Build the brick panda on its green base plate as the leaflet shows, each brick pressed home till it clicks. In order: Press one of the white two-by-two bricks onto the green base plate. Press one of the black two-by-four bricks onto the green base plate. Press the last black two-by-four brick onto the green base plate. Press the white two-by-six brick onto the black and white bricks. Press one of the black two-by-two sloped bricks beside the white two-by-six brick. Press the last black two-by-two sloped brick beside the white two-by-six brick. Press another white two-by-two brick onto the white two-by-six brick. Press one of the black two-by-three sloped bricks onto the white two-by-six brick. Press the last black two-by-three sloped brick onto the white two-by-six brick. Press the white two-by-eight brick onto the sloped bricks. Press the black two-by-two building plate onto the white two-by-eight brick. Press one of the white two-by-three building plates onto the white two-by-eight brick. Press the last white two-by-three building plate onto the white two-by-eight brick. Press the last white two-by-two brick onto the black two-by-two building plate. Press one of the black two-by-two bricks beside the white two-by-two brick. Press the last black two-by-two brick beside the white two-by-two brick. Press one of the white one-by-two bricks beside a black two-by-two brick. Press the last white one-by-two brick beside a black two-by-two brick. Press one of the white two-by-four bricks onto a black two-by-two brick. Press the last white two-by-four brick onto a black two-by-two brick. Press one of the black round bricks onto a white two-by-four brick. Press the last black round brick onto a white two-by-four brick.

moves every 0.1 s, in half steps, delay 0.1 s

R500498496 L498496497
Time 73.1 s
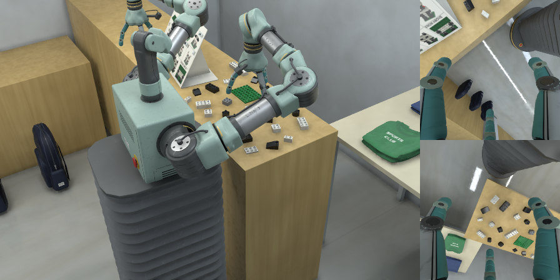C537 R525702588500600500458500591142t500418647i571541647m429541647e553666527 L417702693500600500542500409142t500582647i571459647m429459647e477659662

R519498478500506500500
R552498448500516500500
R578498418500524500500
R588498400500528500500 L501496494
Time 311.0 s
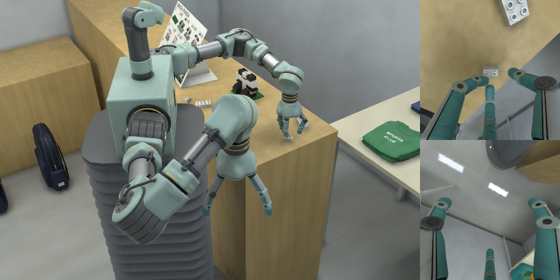C537 R505691447500600500588500548142t500418647i571541647m429541647e455668413 L561764610500600501599500516029t500545647i510494646m490494646e517693664

Lt500485500i513492500m487493500
Li516491500m484491500
L498500501t500488500
L498512501
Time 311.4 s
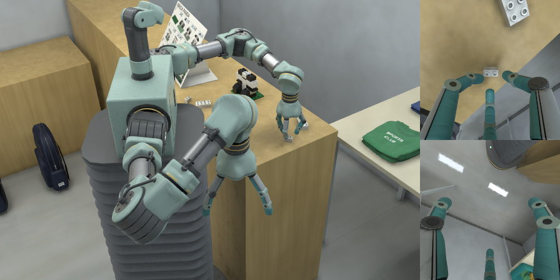C537 R505691447500600500588500548142t500418647i571541647m429541647e455668413 L561764611500600501599500516037t500532647i521488646m479488646e517693664

L500526500
L500534500
L498534501
L498522501
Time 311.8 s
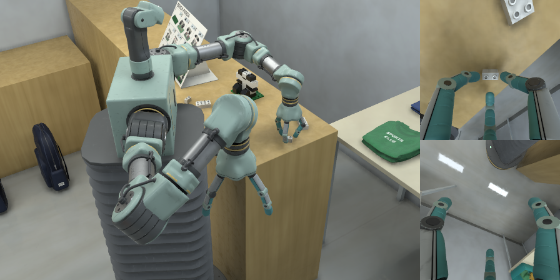C537 R505691447500600500588500548142t500418647i571541647m429541647e455668413 L561769610500600501599500516043t500530647i525485646m475485646e517695664

hold
hold
hold
Lt500496500i497502500m503502500
Lt500492500i493504500m507504500
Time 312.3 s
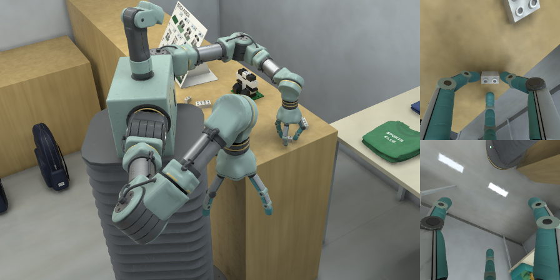C537 R505691447500600500588500548142t500418647i571541647m429541647e455668413 L561771610500600501599500516043t500529647i525485646m475485646e517697663

Lt500495498i494503498m506503498
Lt500490496i487507495m512507495
Lt500485493i481512490m517510491
Li483513490
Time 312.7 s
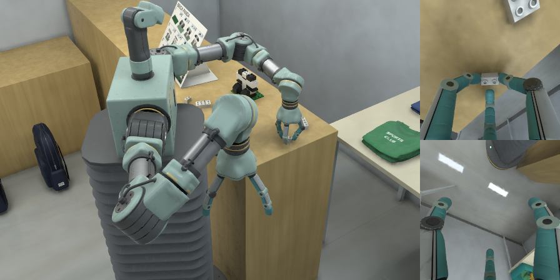C537 R505691447500600500588500548142t500418647i571541647m429541647e455668413 L561771610500600501599500516025t500523645i518485645m488493642e517697663

Lt500484494i485516491m510506495
Li489519492m504502499
hold
Li489520491m504502498
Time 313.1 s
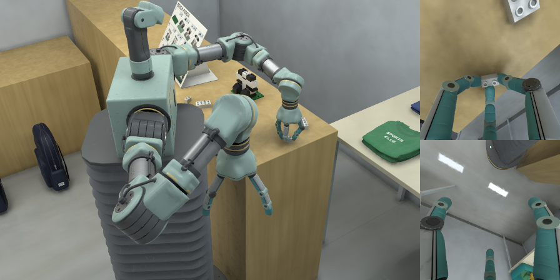C537 R505691447500600500588500548142t500418647i571541647m429541647e455668413 L561771610500600501599500516020t500523646i516485645m493496640e517697664

hold
Lt500484493i489521491
L496492505
L493466515499496498500
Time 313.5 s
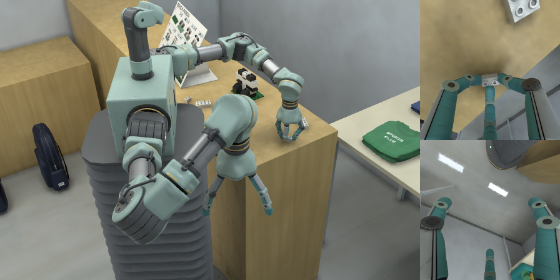C537 R505691447500600500588500548142t500418647i571541647m429541647e455668413 L561771610500600501599500516020t500523646i517486645m493496640e517697664

L489438530499490498500
L479426562500480500500t500484493i488522490
L469434594498470501500
L461446620498464501500i488522490m502500499
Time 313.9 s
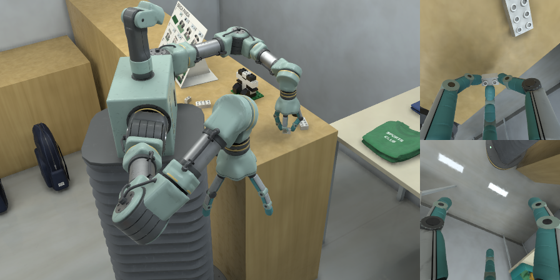C537 R505691447500600501588500548142t500418647i571541647m429541647e455668413 L559762616500600500597500523019t500524646i518486646m494497639e514693668

L458454629500460500500
L457460632500460500500
L458460629501458502500
L459462628501458502500i487522489m499500500
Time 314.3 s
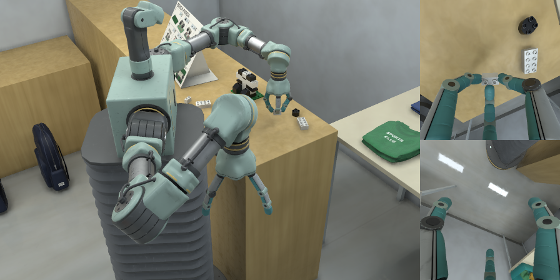C537 R505691447500600500588500548142t500418647i571541647m429541647e455668413 L552754641500600500588500548019t500524646i519487646m495496639e497688685

L458460626500458500500
L459460628500460500500
L458460629500460500500i487521490m503502499
L458460629501460502500
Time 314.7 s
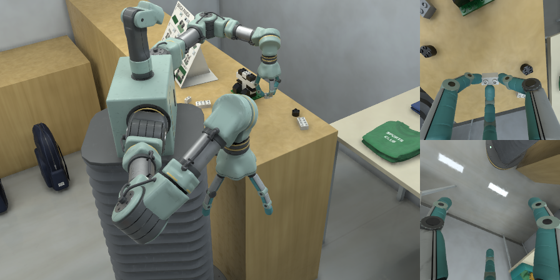C537 R505691447500600500588500548142t500418647i571541647m429541647e455668413 L546748660500600500576500565020t500524646i519487646m494496639e485686692

L457462628501458502500
L462466621500462500500i486521489m500499500
L464472610500466500500
L472488587500474500500
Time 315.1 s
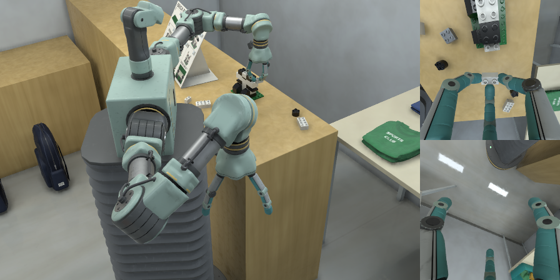C537 R505691447500600500588500548142t500418647i571541647m429541647e455668413 L539742681500600500558500581019t500524646i520488647m496497639e472684698

L479500562501480502500
L487508534i485520489m501502499
L493504515
L497500502502498499500
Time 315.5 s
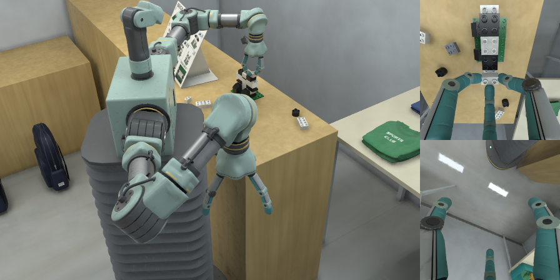C537 R505691447500600500588500548142t500418647i571541647m429541647e455668413 L536742692499600499549501587019t500524646i520488646m496497639e466684699

Li486521489m500499501
hold
hold
hold
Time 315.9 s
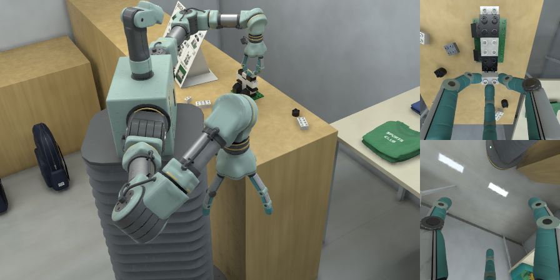C537 R505691447500600500588500548142t500418647i571541647m429541647e455668413 L536742692500600500548500587019t500524646i520488647m496497639e466685699

Lm501500499
hold
L498496497
hold
L498496497
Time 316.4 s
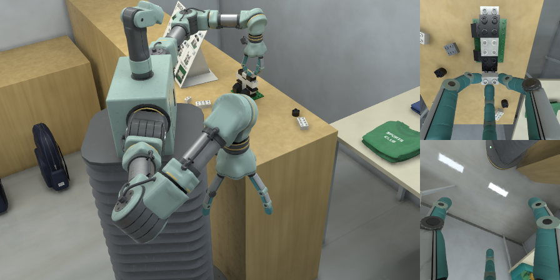C537 R505691447500600500588500548142t500418647i571541647m429541647e455668413 L536742692500600500548500587019t500524646i520488647m496497639e466685699

hold
hold
L499502498501502502500
L500508497502504503500
L499518496
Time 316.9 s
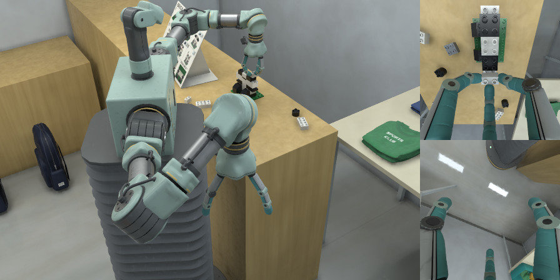C537 R505691447500600500588500548142t500418647i571541647m429541647e455668413 L536742692500600500549500587019t500524646i520488647m496497639e466685699

L499526498
L497526500501502502500
L496518501
L496510501
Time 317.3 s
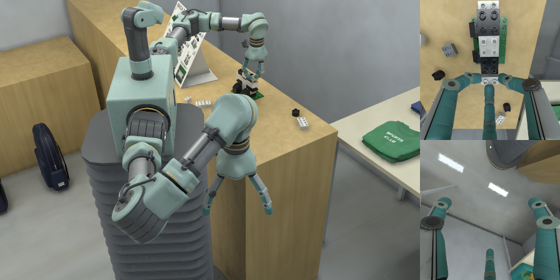C537 R505691447500600500588500548142t500418647i571541647m429541647e455668413 L536747691498600501550500586019t500524646i520488647m496497639e467685699

L496508501
hold
hold
hold
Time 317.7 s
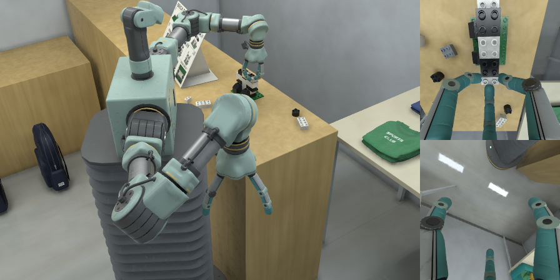C537 R505691447500600500588500548142t500418647i571541647m429541647e455668413 L536748692498600502551500586019t500524646i520488646m496497638e467686699

L497504500m499501500
L497508500
L496512501
L497514502498500501500
hold
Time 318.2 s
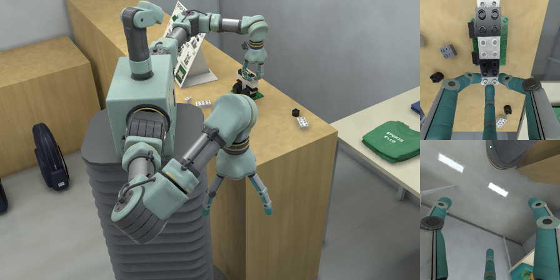C537 R505691447500600500588500548142t500418647i571541647m429541647e455668413 L536749692498600502551500586019t500524646i520488646m496497638e467686699

hold
L497504500500500500500
L497500500
hold
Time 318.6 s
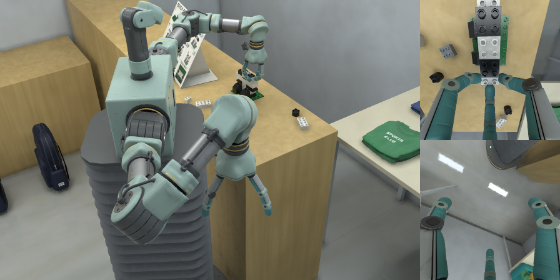C537 R505691446500600500588500548142t500418647i571541647m429541647e455668413 L536749691498600501550500586019t500524646i520488646m495497638e467686699

L498500501
hold
hold
L497498500
hold
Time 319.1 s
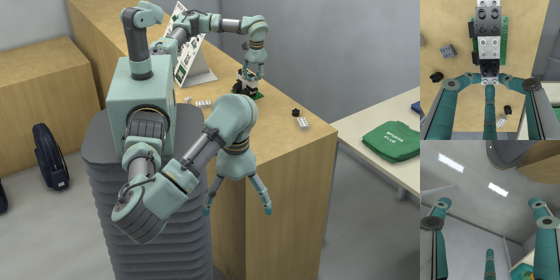C537 R505691447500600500588500548142t500418647i571541647m429541647e455668413 L536749691498600502550500586019t500524646i520488646m495497638e467686699

Lm502501499
hold
Lt500484493m500499500
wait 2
Lm501501499
Lt500485493i484518489
Lt500493497i492508496m501501500
Lt500501500i500500501m500499500
Lt500501500i502500500m498498501
Lt500502500i503499500m497498501
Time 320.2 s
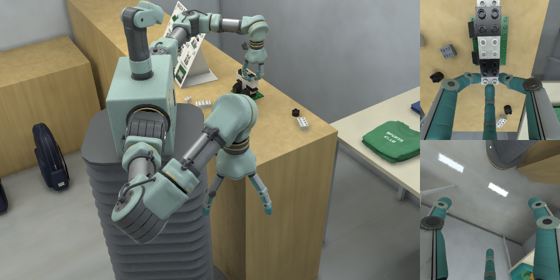C537 R505691447500600500588500548142t500418647i571541647m429541647e455668413 L536749691498600501551500586021t500525646i521487647m496497638e467686699

Lt500503500i503499499m496498501
Lt500505500i504499500m489494504
Li503499500m486492506
Lt500501500m486493506
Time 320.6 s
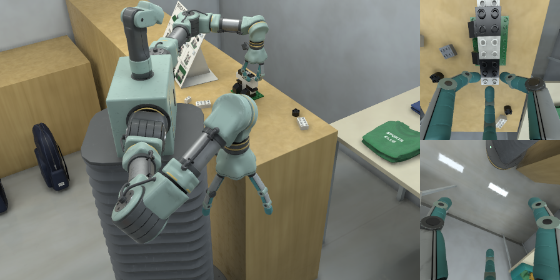C537 R505691447500600500588500548142t500418647i571541647m429541647e455668413 L536749692498600501550500586035t500530646i525485647m486491642e467686699

Lm490495504
Lm494497502
Lm496498501
hold
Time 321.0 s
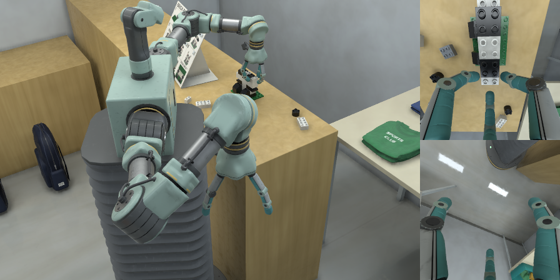C537 R505691447500600500588500548142t500418647i571541647m429541647e455668413 L536749692498600501550500586042t500530647i526485647m477486646e467686699

hold
L490468497500502500500
L477444492500506500500
L441448483499512498500
L406478476499518498500
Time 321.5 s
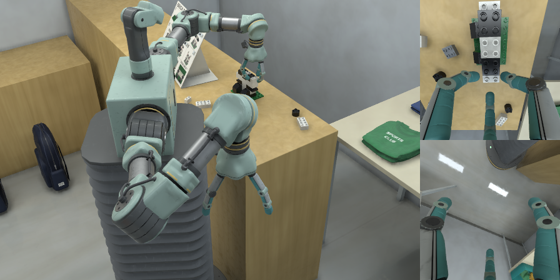C537 R505691447500600500588500548142t500418647i571541647m429541647e455668413 L534744691498600501552500585043t500530647i526485647m475486646e464685700

L380508473499524498500
L370524473500526500500
L369532476500528500500
L371534482500528500500
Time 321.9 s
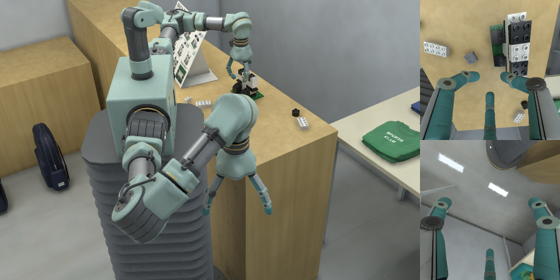C537 R505691447500600500588500548142t500418647i571541647m429541647e455668413 L517744687499600501562499579043t500530647i526485647m475486646e449686702

L371534492498528501500e375510487
L371534502498528501500e373510481
L372534514497530500500
L373534523497530500500
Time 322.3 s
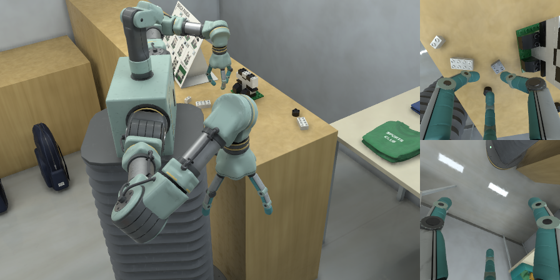C537 R505691447500600500588500548142t500418647i571541647m429541647e455668413 L493751685499600501575500566043t500530647i526485647m475486646e422688699

L372534531497528500500
L375534536500528500500e379490452
L385532536500526500500e392494450
L399534534500524500500e410496451
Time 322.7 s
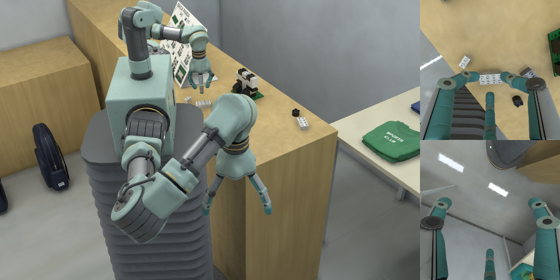C537 R505691447500600500588500548142t500418647i571541647m429541647e455668413 L474757690500600500584500554043t500530647i526485647m475486646e405686694

L423534526500518500500e440500465
L446534517500512500500
L473524510
L488512504500502500500
